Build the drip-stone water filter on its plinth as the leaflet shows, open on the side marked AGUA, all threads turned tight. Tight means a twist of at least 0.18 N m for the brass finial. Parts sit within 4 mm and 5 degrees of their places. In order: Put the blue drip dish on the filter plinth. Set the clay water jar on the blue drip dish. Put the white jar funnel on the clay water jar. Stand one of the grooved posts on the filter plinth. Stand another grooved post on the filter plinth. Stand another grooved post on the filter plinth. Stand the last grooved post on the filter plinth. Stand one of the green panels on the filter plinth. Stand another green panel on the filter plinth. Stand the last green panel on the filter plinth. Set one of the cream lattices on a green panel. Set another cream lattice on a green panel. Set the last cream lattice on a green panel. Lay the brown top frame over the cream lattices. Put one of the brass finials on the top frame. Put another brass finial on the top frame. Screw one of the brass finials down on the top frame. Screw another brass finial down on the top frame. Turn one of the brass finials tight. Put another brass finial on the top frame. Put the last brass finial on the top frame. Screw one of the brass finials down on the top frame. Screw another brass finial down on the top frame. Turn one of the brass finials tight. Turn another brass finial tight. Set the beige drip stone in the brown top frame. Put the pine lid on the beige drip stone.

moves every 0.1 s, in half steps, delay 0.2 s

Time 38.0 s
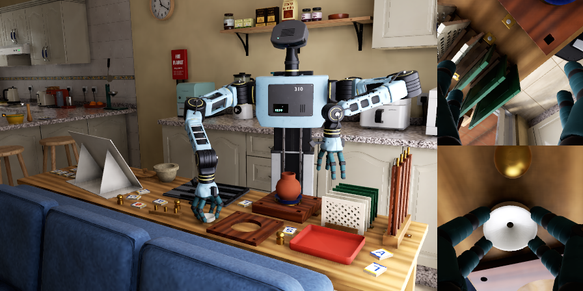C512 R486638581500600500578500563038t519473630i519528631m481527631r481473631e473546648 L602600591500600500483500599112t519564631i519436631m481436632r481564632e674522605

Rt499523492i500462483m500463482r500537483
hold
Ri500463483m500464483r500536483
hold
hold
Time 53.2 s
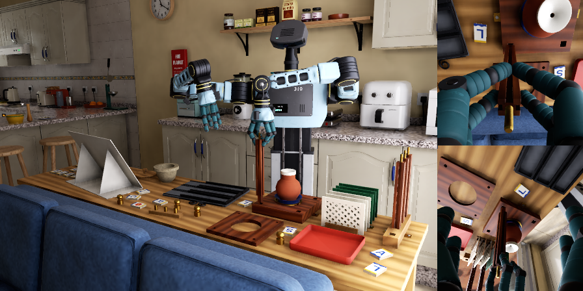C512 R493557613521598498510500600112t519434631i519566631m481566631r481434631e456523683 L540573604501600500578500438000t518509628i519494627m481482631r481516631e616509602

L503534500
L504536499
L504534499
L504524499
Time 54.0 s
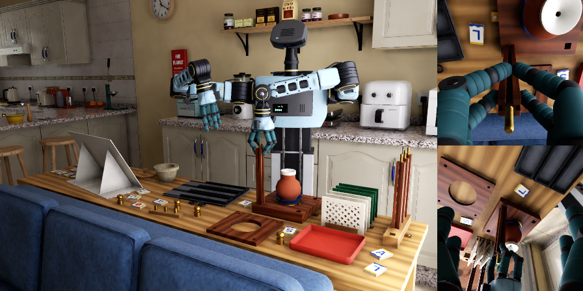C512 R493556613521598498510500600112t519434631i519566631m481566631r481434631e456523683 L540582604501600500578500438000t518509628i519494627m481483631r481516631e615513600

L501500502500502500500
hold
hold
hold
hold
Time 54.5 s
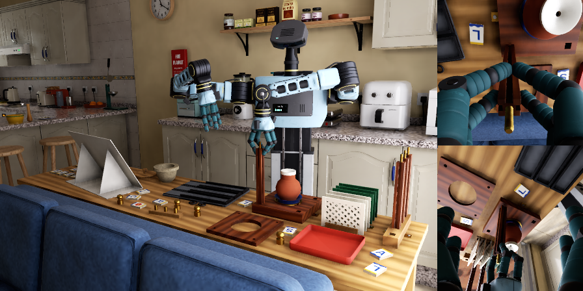C512 R493557613521598498510500600112t519434631i519566631m481566631r481434631e456523683 L540582604501600500578500437000t518509628i519494627m481483631r481516631e615513600

hold
L504498502t500503501i500497501m500510497r500491497
Lt500510503i500489503m500501499r500500499
Lt500515503i500482504m500494500r500508500
Lt500513502i500483503m500492500r500509500
Lm500492500r500508500
Lm500496500r500504500
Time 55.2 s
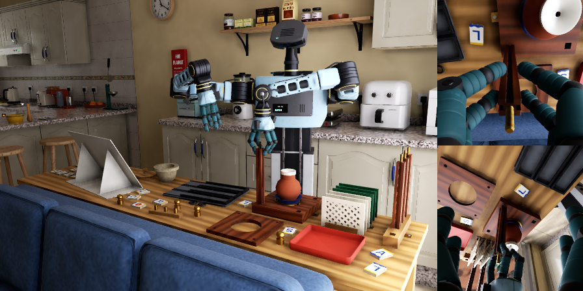C512 R493557613521598498510500600112t519434631i519566631m481566631r481434631e456523683 L540582604501600500578500437011t518515630i519488629m481482631r481518631e615513600

Li500498500
hold
hold
hold
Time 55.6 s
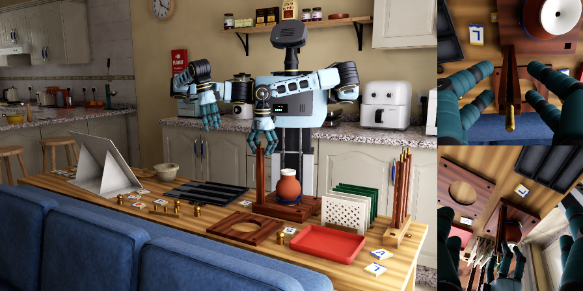C512 R493556613521598498510500600112t519434631i519566631m481566631r481434631e456523683 L540581604501600500578500437034t518525631i519475631m481474631r481526631e615513600

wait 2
L501474502
L501450502e501476507
L503424500e506464510
L506410500
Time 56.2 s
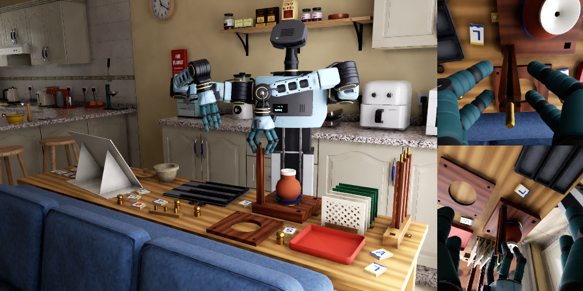C512 R493557613521598498510500600112t519434631i519566631m481566631r481434631e456523683 L540580604501600500578500437035t518525631i519475631m481474631r481526631e615512600

L519394497t500496499i500506499m500505499r500495499
L536388490t500498500i500502500m500502500r500498500
L568402481500498500500t500497499i500505499m500504499r500496499e564460500
L597426472t500501501i500499501m500500501r500500501e591468495
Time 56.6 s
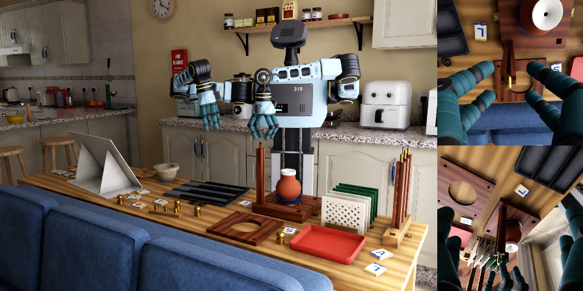C512 R493557613521598498510500600112t519434631i519566631m481566631r481434631e456523683 L541564603500600500578500437030t518523631i519477631m481476630r481524630e617506602

L622458464e613484490
L632486460e621502490
L636504459502498499500i500499500e625514495
L636514459e623522502
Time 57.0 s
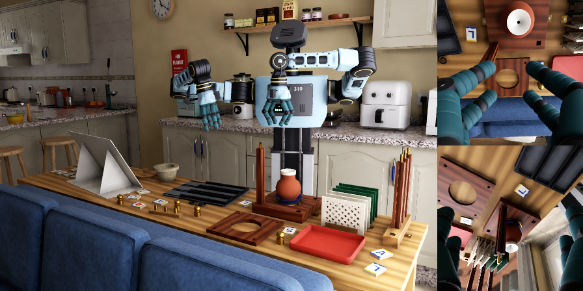C512 R493556613521598498510500600112t519434631i519566631m481566631r481434631e456523683 L557553599499600500578500438031t518524631i519477631m481477631r481523631e631500601

L636516459500498497500e623526510
L638518460500498497500e620530520
L639518459e617534528
L639518459500498497500e611536536
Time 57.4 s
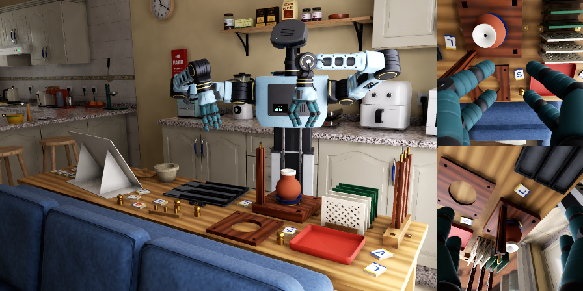C512 R493556613521598498510500600112t519434631i519566631m481566631r481434631e456523683 L576554592499600500579501439031t518524632i519476631m481477631r481524631e653503602

L638518458e605540542
L636520459500498497500e597540548
L636520459500498497500e590542552
L636520459e582544556
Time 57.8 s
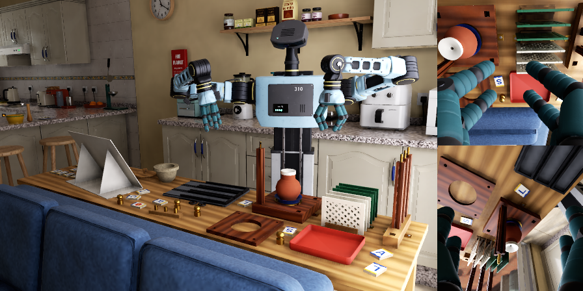C512 R493556613521598498510500600112t519434631i519566631m481566631r481434631e456523683 L599557585499600500580501439032t518524632i519476631m481477631r481524631e672509608

L636518459499498498500e574544558
L636518459e564540559
L638518460500498497500e554536556
L636518459500496497500
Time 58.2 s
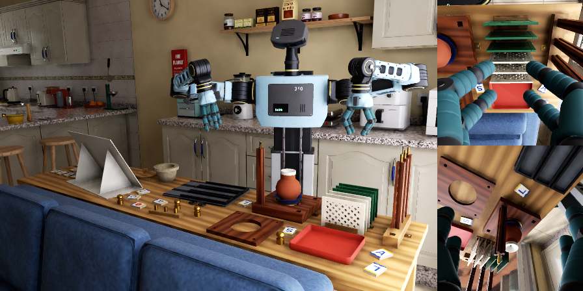C512 R493556613521598498510500600112t519434631i519566631m481566631r481434631e456523683 L621560578499600500580501440032t518524632i519476631m481477631r481524631e687516617

L636518459
L632518460
L619516466
L596514473
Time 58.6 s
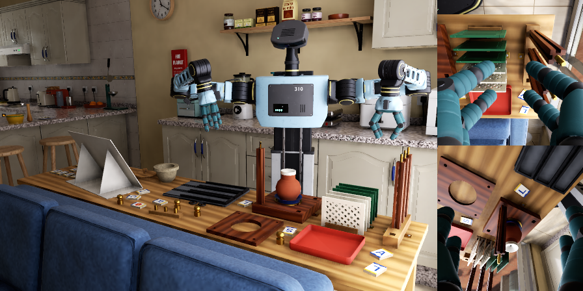C512 R493556613521598498510500600112t519434631i519566631m481566631r481434631e456523683 L647563570499600500581501441032t518524632i519476631m481477631r481524631e696523626

L561510485
hold
L510502499
hold
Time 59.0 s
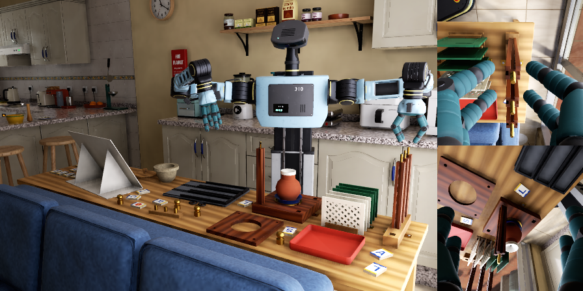C512 R493556613521598498510500600112t519434631i519566631m481566631r481434631e456523683 L661565566499600500581501442032t518524632i519476631m481477631r481524631e699526631

hold
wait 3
L497498503
hold
hold
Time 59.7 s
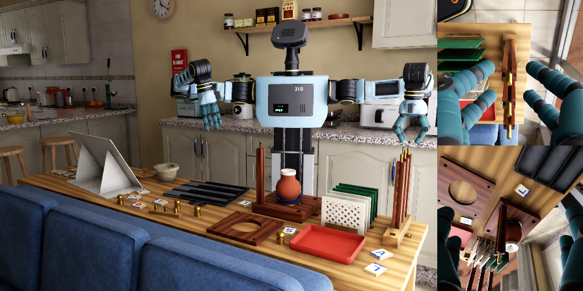C512 R493556613521598498510500600112t519434631i519566631m481566631r481434631e456523683 L662565566500600500581500442032t518524632i519476631m481477631r481524631e699526631

L500500503
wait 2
L500518506
L500538506
L498564507
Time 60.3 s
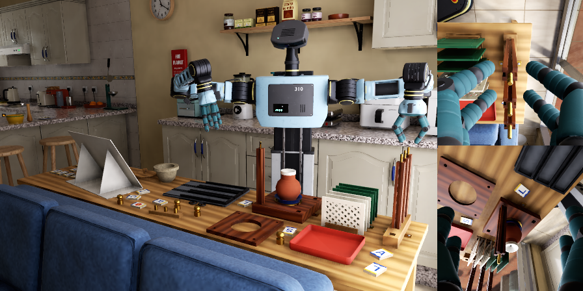C512 R493556613521598498510500600112t519434631i519566631m481566631r481434631e456523683 L662565566500600500581500442032t518524632i519476631m481477631r481524631e699526631

L500576506t500494500i500506500m500506500r500494500
L501576504i500511500
L500564503t500494500i500505500m500506500r500494500
L500540503t500494500i500506500m500506500r500494500
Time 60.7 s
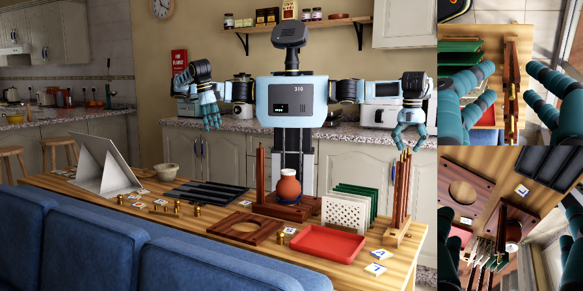C512 R493556613521598498510500600112t519434631i519566631m481566631r481434631e456523683 L662574567500600500581500442029t518523632i519477631m481478631r481522631e699528632

Lt500498499i500502499m500503499r500497499
L500506503t500496498i500507497m500507497r500493497
Lt500494497i500511496m500512495r500488495
Lt500493498i500511496m500514495r500486495
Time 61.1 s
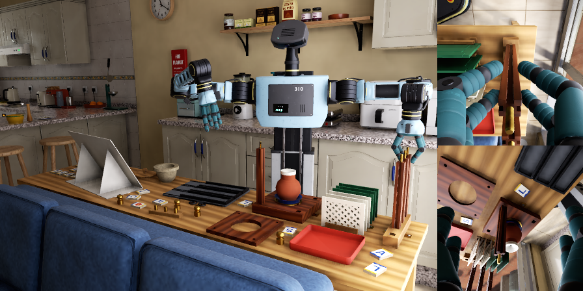C512 R493556613521598498510500600112t519434631i519566631m481566631r481434631e456523683 L662583567500600500581500442014t518515631i519485631m481482632r481518632e700529633

Lt500496498
Li500503498m500513495
Li500502499
L500486503t500505502i500494503m500504499r500496499
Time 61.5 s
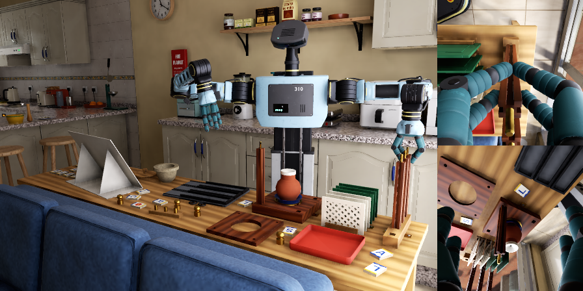C512 R493556613521598498510500600112t519434631i519566631m481566631r481434631e456523683 L662583567500600500581500442000t518509629i519495628m481483631r481517631e700529633

L500464503
L500432503t500501501i500499501m500509497r500491497
L498404501t500495498i500505497m500514495r500486495
L492386507t500495498
L481376514m500513495e488468484
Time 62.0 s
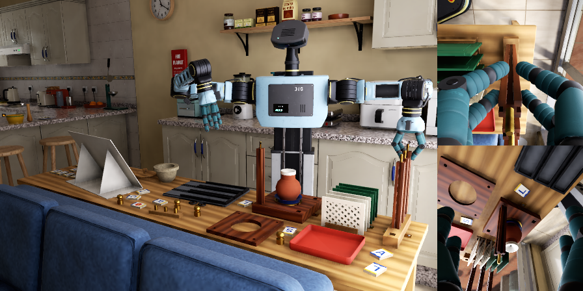C512 R493556613521598498510500600112t519434631i519566631m481566631r481434631e456523683 L662580567500600500581500442006t518513630i519491629m481483631r481518631e700529633

L462380530e486464481
L437396546
L416426565
L401458575
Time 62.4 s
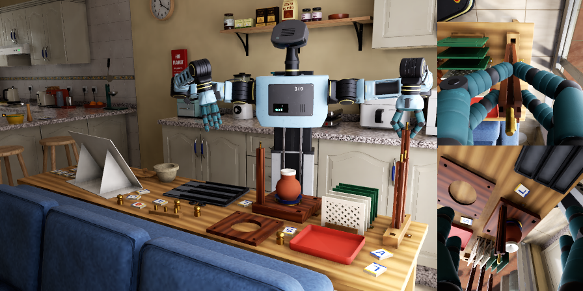C512 R493556613521598498510500600112t519434631i519566631m481566631r481434631e456523683 L660561568500600500581500442000t518509628i519495627m481483631r481517631e698525631

L393482582
L388498584
L388506584e475472471
L386510585e470464468
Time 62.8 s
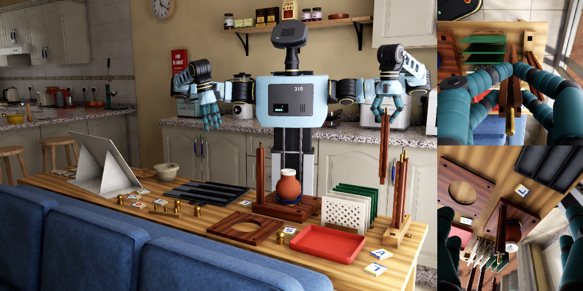C512 R493556613521598498510500600112t519434631i519566631m481566631r481434631e456523683 L644549579500600499581499442000t518509628i519495627m481483631r481517631e696521628

L387510587
L387510587
L389510585
L389510585
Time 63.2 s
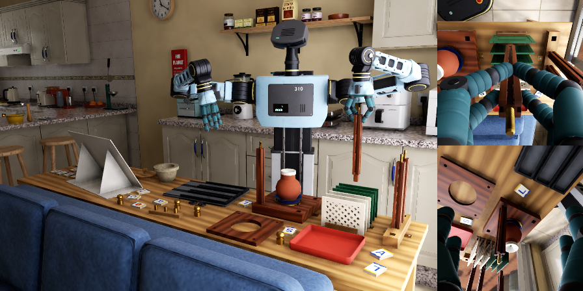C512 R493556613521598498510500600112t519434631i519566631m481566631r481434631e456523683 L625551593501600499581499442000t518509628i519495627m481483631r481517631e692515623

L389512585e419448449
L387512587e406444452
L387512587
L387512587
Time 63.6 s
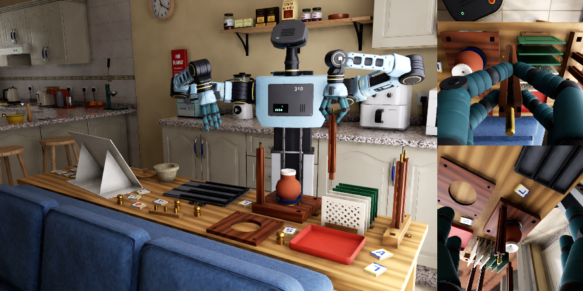C512 R493556613521598498510500600112t519434631i519566631m481566631r481434631e456523683 L606552606501600499581499442000t518509628i519495627m481483631r481517631e681508614

L387512587
L389512585e368456479
L390520584e366462489
L395534583e365472497
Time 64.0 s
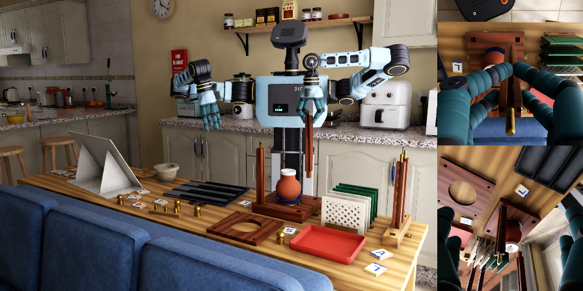C512 R493556613521598498510500600112t519434631i519566631m481566631r481434631e456523683 L589554618501600499581498442000t518509628i519495627m481483631r481517631e661498607

L410552573
L432572556
L458580537
L482576519
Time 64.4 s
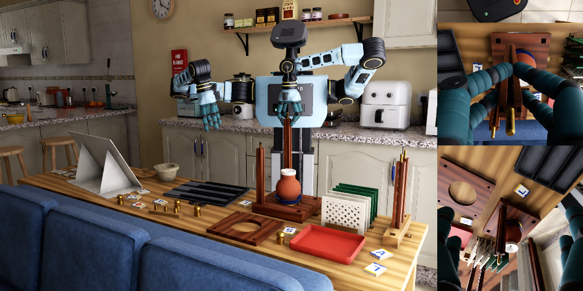C512 R493557613521598498510500600112t519434631i519566631m481566631r481434631e456523683 L569559632502600499581498442000t518509628i519495627m481483631r481517631e638493606

L495556510
hold
L503512503
hold
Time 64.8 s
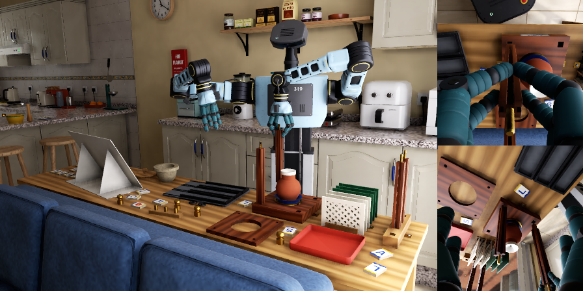C512 R493557613521598498510500600112t519434631i519566631m481566631r481434631e456523683 L563572637501600500581499442000t518509628i519495627m481483631r481517631e629496604

hold
hold
hold
hold
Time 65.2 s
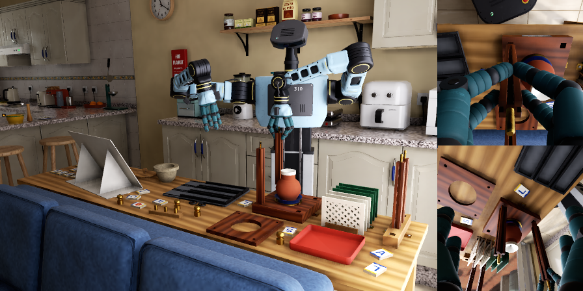C512 R493556613521598498510500600112t519434631i519566631m481566631r481434631e456523683 L563573637500600500581500442000t518509628i519495627m481483631r481517631e628497604

hold
L504498502
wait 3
L503502500
L503506500e497496503
L503514500
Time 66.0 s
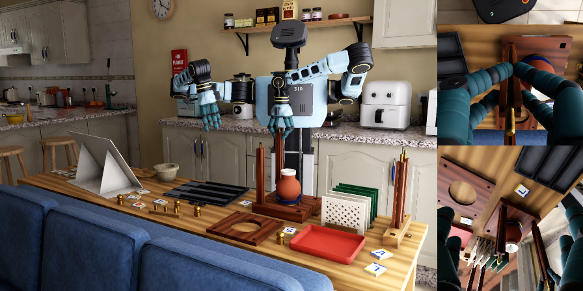C512 R493557613521598498510500600112t519434631i519566631m481566631r481434631e456523683 L563573637500600500581500442000t518509628i519495627m481483631r481517631e629497604

L504520502
L504530502
L504536502
L504538502
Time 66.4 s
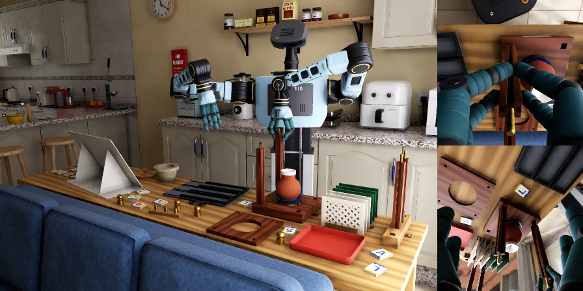C512 R493557613521598498510500600112t519434631i519566631m481566631r481434631e456523683 L563576637500600500581500442000t518509628i519495627m481483631r481517631e628497604

L504534502
L504524502
hold
Lr500487495
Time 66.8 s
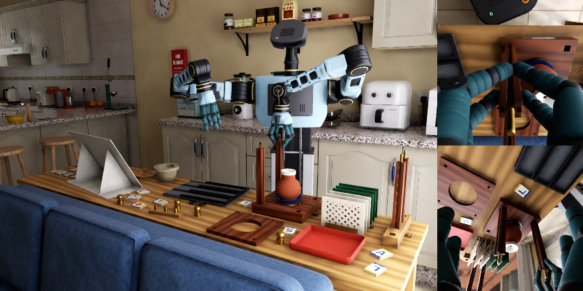C512 R493557613521598498510500600112t519434631i519566631m481566631r481434631e456523683 L563582636500600500581500442000t518509628i519495627m481484631r481517631e626499603

hold
hold
L502502499
Lt500503501i500496501m500508497r500493497
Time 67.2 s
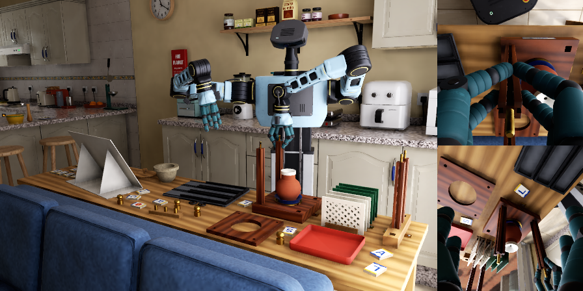C512 R493556613521598498510500600112t519434631i519566631m481566631r481434631e456523683 L564583637500600500581500442000t518509628i519495627m481483631r481517631e626499603

L503502500502500499500t500511502i500487503m500498499r500502499
Lt500515502i500481504m500492500r500508500
Lt500512502i500483503m500491501r500509501
hold
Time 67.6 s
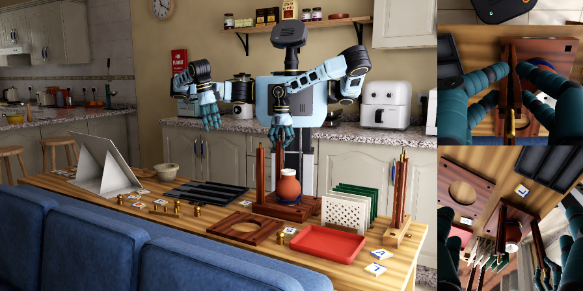C512 R493557613521598498510500600112t519434631i519566631m481566631r481434631e456523683 L563583636500600500581500442006t518513629i519491628m481483630r481518630e626499603

Lr500503500
Lt500501500m500499500r500501500
L501486502
L501464502
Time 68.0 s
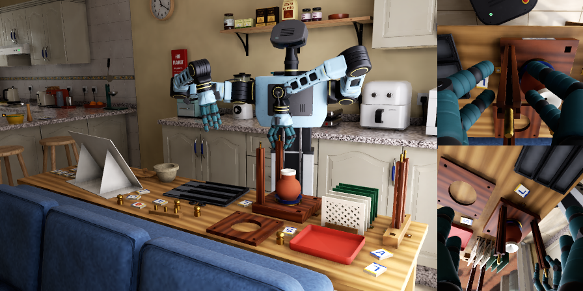C512 R493556613521598498510500600112t519434631i519566631m481566631r481434631e456523683 L563583636500600500581500442034t518525631i519475631m481474631r481526631e626500603

L501440502e519476510
L504422502
L503406500t500497499i500503499m500504499r500497499
L504392499t500494498i500509498m500509498r500491498
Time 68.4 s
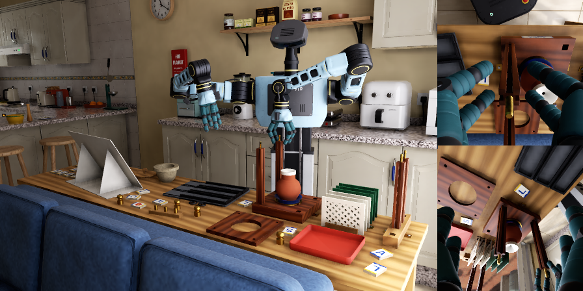C512 R493557613521598498510500600112t519434631i519566631m481566631r481434631e456523683 L563578636500600500581500442035t518525631i519475631m481474631r481526631e627498603

L511382491t500498500i500503500m500503500r500497500e537470515
L523378478t500496500i500506499m500506499r500494499e548472516
L541392456t500502501i500497501m500497501r500503501
L560418432
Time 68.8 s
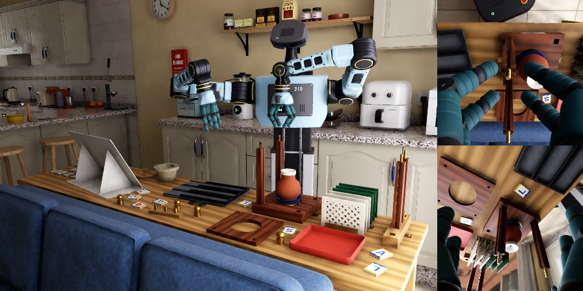C512 R493557613521598498510500600112t519434631i519566631m481566631r481434631e456523683 L564559635500600500581500442026t518522630i519480630m481480630r481521630e633493606

L576452413m500496501
L585484403e600532496
L588508397
L590520396m500499500
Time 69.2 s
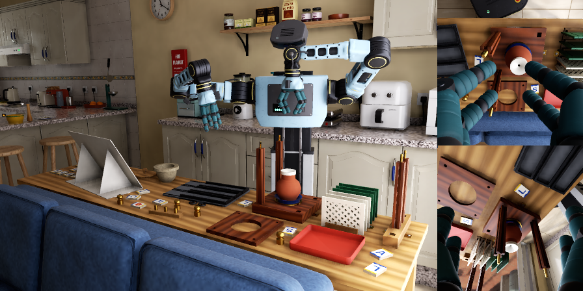C512 R493556613521598498510500600112t519434631i519566631m481566631r481434631e456523683 L574546624499600501581501441029t518523631i519477631m481478631r481523631e646493606

L591524397
L591526397
L591526397e575546517
L590526396e568540521
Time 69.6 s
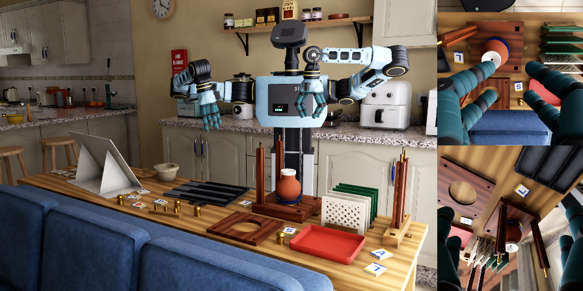C512 R493556613521598498510500600112t519434631i519566631m481566631r481434631e456523683 L588548607499600501581501441030t518523631i519477631m481477631r481523631e663500606

L591528397
L591528397
L591528397
L590528396
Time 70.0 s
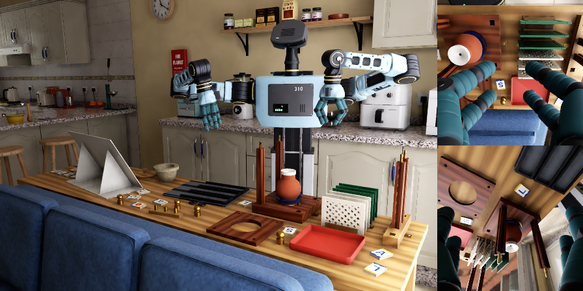C512 R493556613521598498510500600112t519434631i519566631m481566631r481434631e456523683 L603553590499600501581501441030t518523631i519477631m481476631r481523631e675508610

L590526396496500498500
L590526396e519520510
L591526397e514516507
L591526397e506514500
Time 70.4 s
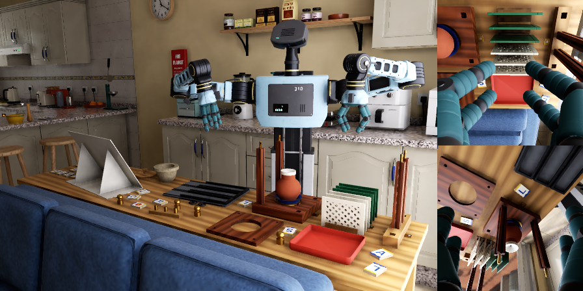C512 R493556613521598498510500600112t519434631i519566631m481566631r481434631e456523683 L617557572499600501581501441030t518523631i519477631m481476631r481523631e681514612

L591528397e496512493
L590528396e487512485
L584526404e480510480
L571522420e479506481
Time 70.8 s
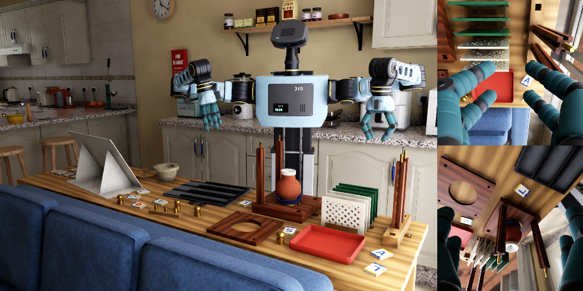C512 R493556613521598498510500600112t519434631i519566631m481566631r481434631e456523683 L630561557499600501581501441030t518523631i519477631m481476631r481523631e682517612

L552516444
L529508470
R500498503
hold
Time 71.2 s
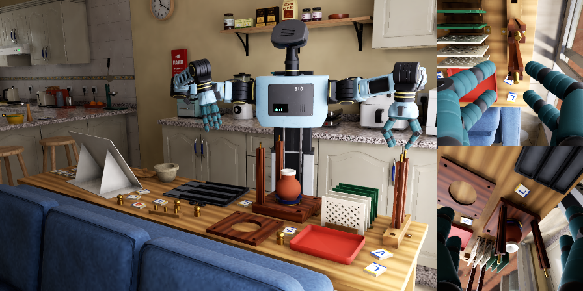C512 R493557613521598498510500600112t519434631i519566631m481566631r481434631e456523683 L643565543499600501581501441030t518523631i519477631m481476631r481523631e680518610

hold
hold
hold
hold
hold
